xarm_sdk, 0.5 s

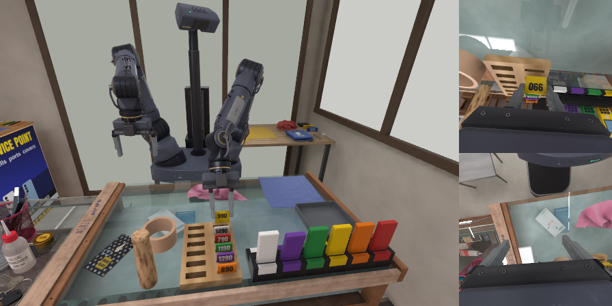R 387 -183 1101, 0 0 -100, 0 100 0, 110. L 595 108 990, 57 3 -82, -6 100 0, 43. Base. Camera 1100 83 1405, -91 8 -40, 8 100 2
right.set_servo_cartesian([386.8, -182.9, 1101.0, 180.0, -0.1, -180.0])
right.set_gripper_position(850)
left.set_servo_cartesian([594.6, 108.1, 989.6, -180.0, 35.0, -176.6])
left.set_gripper_position(333)
base.move(0.0, 0.0, 0.0)

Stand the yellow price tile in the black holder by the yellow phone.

right.set_servo_cartesian([386.8, -182.6, 1101.1, 180.0, 0.0, -179.9])
left.set_servo_cartesian([620.2, 184.5, 1001.8, -180.0, 35.0, -176.6])
left.set_gripper_position(298)
